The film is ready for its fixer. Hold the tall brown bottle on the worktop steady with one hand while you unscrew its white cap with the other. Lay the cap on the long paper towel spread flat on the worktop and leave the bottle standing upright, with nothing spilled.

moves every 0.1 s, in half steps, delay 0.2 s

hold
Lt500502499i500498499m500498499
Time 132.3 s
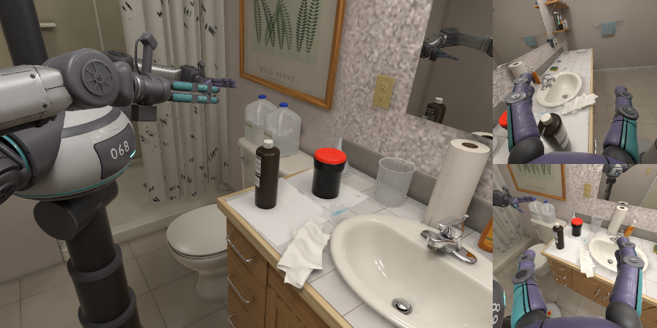C527 R478533373552529580585489449083t500450596i508549597m492549597e424524293 L481561487568507427427524436084t500550596i508451597m492451597e407546489

Lt500509496i500491496m500491496
Lt500517489i500483489m500483489
Lt500520485i500480485m500480485
Lt500516486i500484486m500484486
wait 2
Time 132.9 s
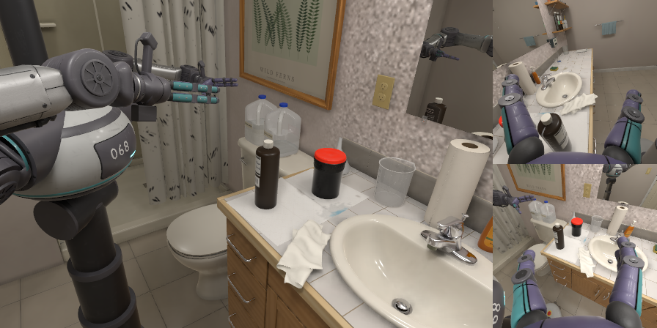C527 R478533373552529580585489449083t500450596i508549597m492549597e424524293 L481561487567507427427524436084t500564587i508437589m492437589e407546489

hold
hold
L500498498
L505498492496502498500e506498503
L511496485493506493500e516492505
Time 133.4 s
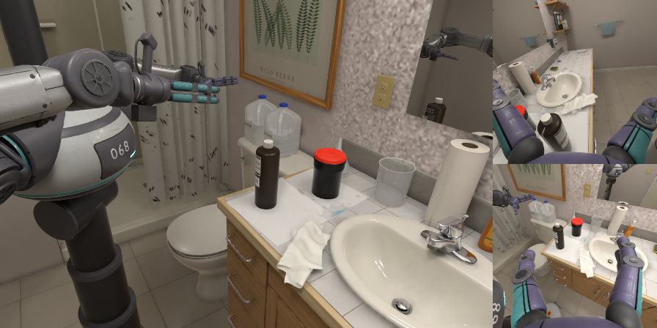C527 R478533373552529580585489449083t500450596i508549597m492549597e424524293 L481561487567507427427524436084t500573578i508428580m492428580e407546489

L518492476487510489500e527484508
L525492470481510486500e535478509
L531496467475506484500e543478510
L537502469471500485500e549484510
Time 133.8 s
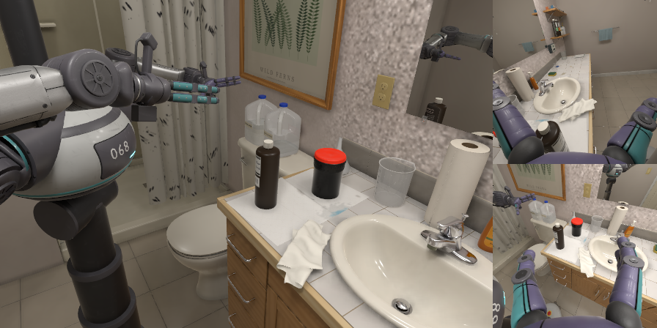C527 R478533373552529580585489449083t500450596i508549597m492549597e424524293 L483560484564500424426524437084t500573578i508427580m492427580e410544490

L540512475467490487500e555486509
L543528486465478491500e562490507
L542548498466466497500e564498506
L537566509472454504500e560510505
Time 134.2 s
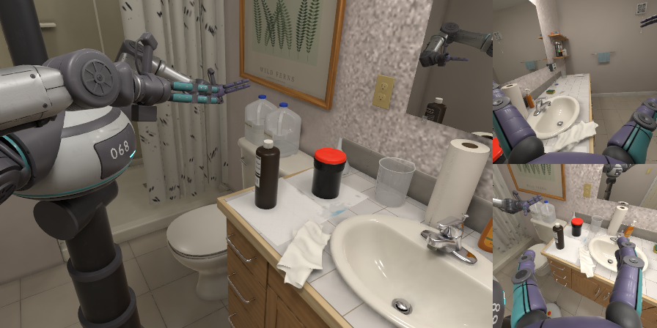C527 R478533373552529580585489449083t500450596i508549597m492549597e424524293 L491560478563477426428519433084t500573578i508427580m492427580e420540492

L528586519479446512500e556518503
L514600527488440521500e546524502
L497608532497440530500e536530501
L483606531503446534500e532528499
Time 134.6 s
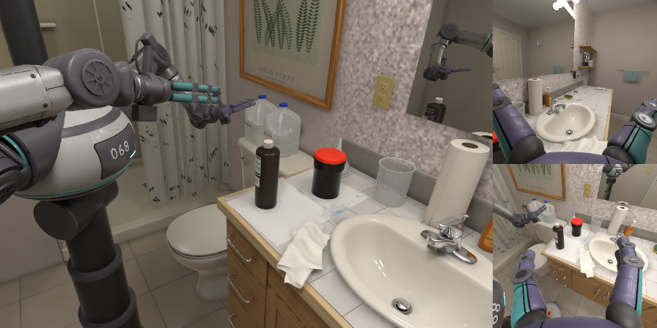C527 R478533373552529580585489449083t500450596i508549597m492549597e424524293 L499574480583466455453501412084t500573578i508427580m492427580e433542493

L471598528507454535500e526526498
L468580523509462531500
L472558518508472523500
L481534510505484514500
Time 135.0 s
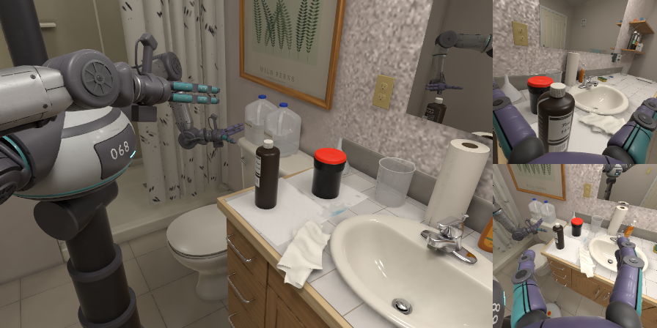C527 R478533373552529580585489449083t500450596i508549597m492549597e424524293 L496597487599488492491496400084t500573578i508427580m492427580e440548493

L492514503
L498502500502498502500
hold
hold
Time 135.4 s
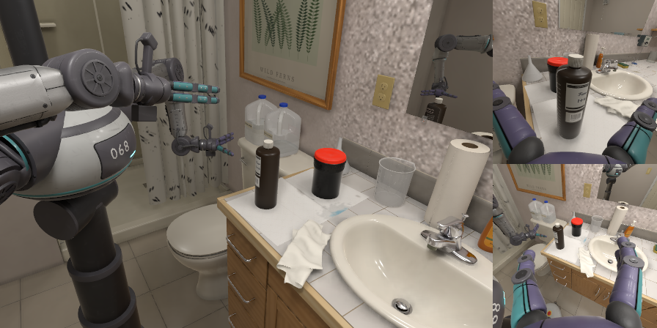C527 R478533373552529580585489449083t500450596i508549597m492549597e424524293 L492606489600500505505500400084t500573578i508427580m492427580e441551493

hold
hold
L500512500t500498502i500501501m500501501
L500528500t500496505i500503504m500503504
L500542500t500499501i500501501m500501501
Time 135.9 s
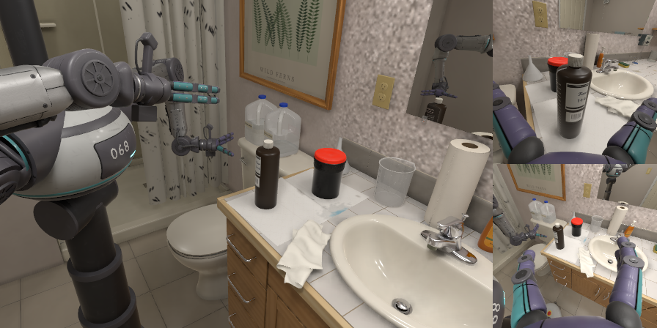C527 R478533373552529580585489449083t500450596i508549597m492549597e424524293 L492606489600500505505500400084t500573578i508427580m492427580e441551493

L500548500t500497503i500504504m500504504
L500544500498500500500i500503502m500503502
L500532500t500497503
L500518498t500497502
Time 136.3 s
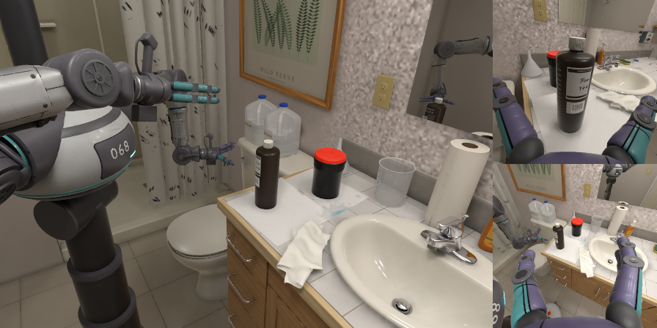C527 R478533373552529580585489449083t500450596i508549597m492549597e424524293 L492615489600500505505500400084t500570582i508431584m492431584e444558492

Lt500498502
L498500500t500498501
Li500495495m500495495
Lt500489507i500501501m500501501
Lt500499501i500495495m500495495
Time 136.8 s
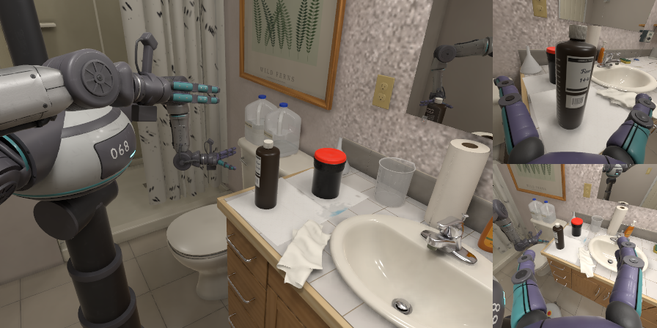C527 R478533373552529580585489449083t500450596i508549597m492549597e424524293 L492618489600500505505499400084t500567584i508434587m492434587e445563491

Li500498498m500498498
hold
hold
hold
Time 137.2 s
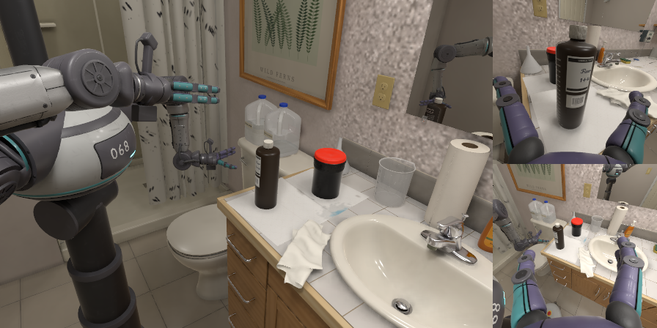C527 R478533373552529580585489449083t500450596i508549597m492549597e424524293 L492618489600500505505499400084t500563587i508433586m492433586e445563491

hold
Lt500496503i500497497m500497497
Lt500482510i500505504m500505504
Lt500501500i500496496m500496496
Lt500504497i500499498m500499498
L510506501t500507495i500500499m500500499
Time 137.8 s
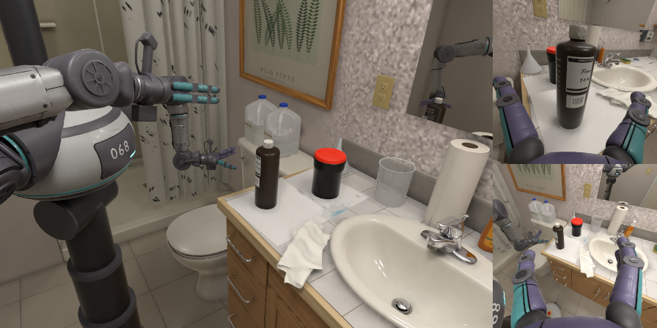C527 R478533373552529580585489449083t500450596i508549597m492549597e424524293 L492618489600500505505499400084t500561589i508433586m492433586e445563491

L524516502t500494503i500499499m500499499
L538528501t500484508i500501500m500501500
L550538502t500501500i500493493m500493493
L558542503t500502499i500496496m500496496
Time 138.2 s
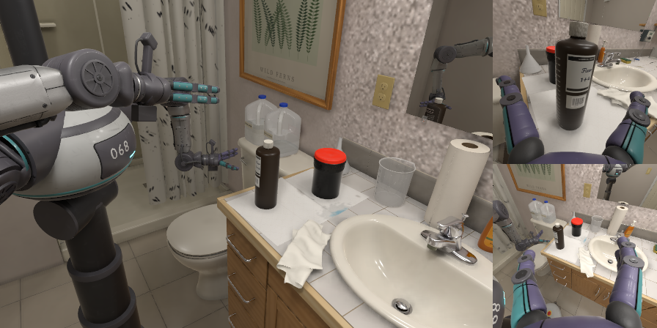C527 R478533373552529580585489449083t500450596i508549597m492549597e424524293 L494619489600500505505499400084t500562588i508436588m492436588e446564491

L562544501t500503499i500500499m500500499e518552474
L558538501t500497502i500505503m500505503
L550530502i500504502m500504502
L544518502t500497502i500502500m500502500
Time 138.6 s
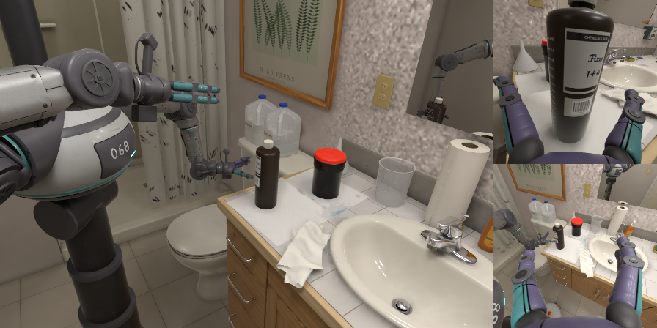C527 R478533373552529580585489449083t500450596i508549597m492549597e424524293 L506628490600499505505499400084t500559591i508435587m492435587e450574486

L536508501t500495502i500492493m500492493
L524500502t500485505i500495496m500495496
Lt500499500i500488490m500488490
Lt500503498i500494494m500494494
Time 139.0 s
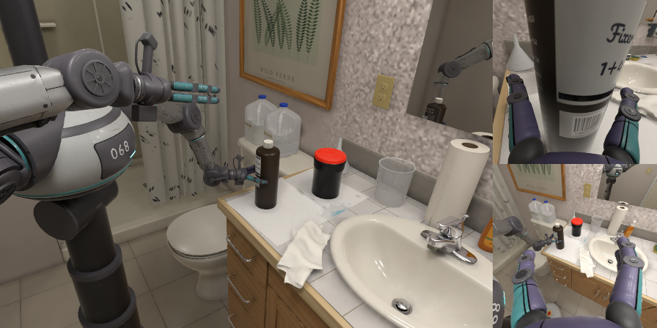C527 R478533373552529580585489449083t500450596i508549597m492549597e424524293 L516633490600500505505499400084t500554594i508440592m492440592e454581481

L500500500t500507497i500496496m500496496
Lt500500501i500498498m500498498
Lt500499502
Lt500498502i500497497m500497497
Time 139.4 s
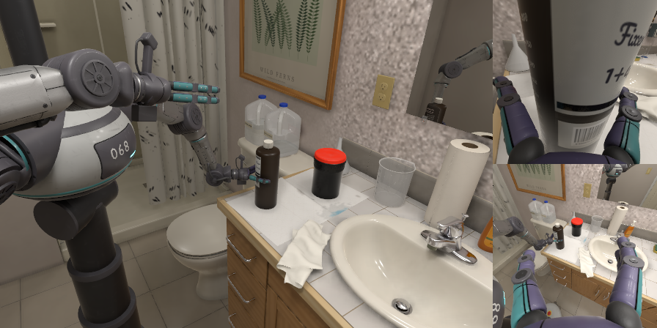C527 R478533373552529580585489449083t500450596i508549597m492549597e424524293 L517633490600500505505499400084t500552594i508434587m492434587e454581481

Lt500496501i500493493m500493493
Lt500495501
hold
Lt500501500
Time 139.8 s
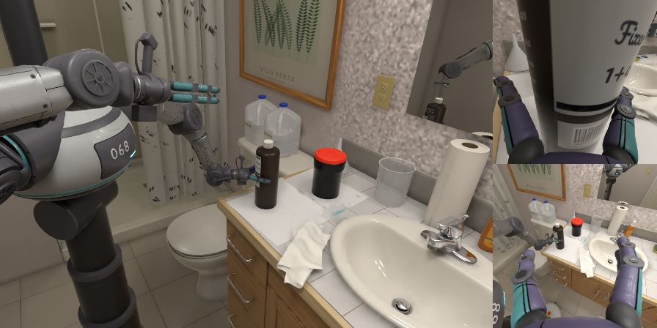C527 R478533373552529580585489449083t500450596i508549597m492549597e424524293 L517633490600500505505499400084t500551596i508433586m492433586e454581481

hold
hold
Lt500499500
hold
Lt500499500
Lt500501500
hold
hold
Lt500499500
hold
hold
Lt500501500
hold
hold
Lt500499500
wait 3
Lt500501500
hold
Li500501501m500501501
Lt500486503i500507507m500507507
Lt500501500i500502502m500502502
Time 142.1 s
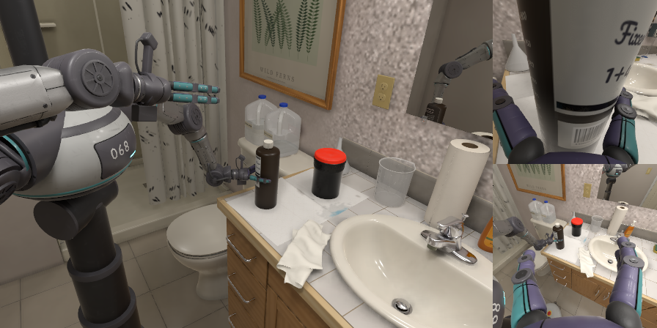C527 R478533373552529580585489449083t500450596i508549597m492549597e424524293 L517633490600500505505499400084t500549596i508428581m492428581e454581481

Lt500502498i500502501m500502501
Lt500509497
hold
Lt500505498
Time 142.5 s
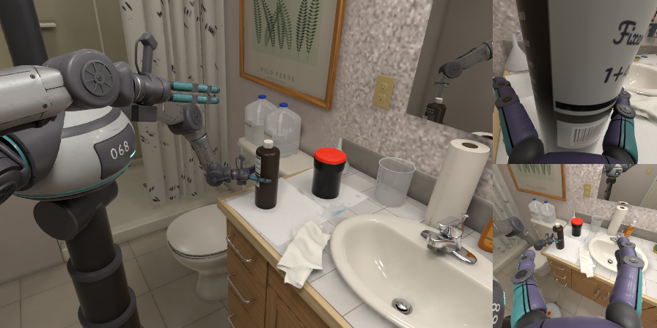C527 R478533373552529580585489449083t500450596i508549597m492549597e424524293 L517633490600500505505499400084t500548596i508433586m492433586e454581481

hold
Lt500487504i500499499m500499499
Lt500470506i500508506m500508506
Lt500455501i500518511m500518511
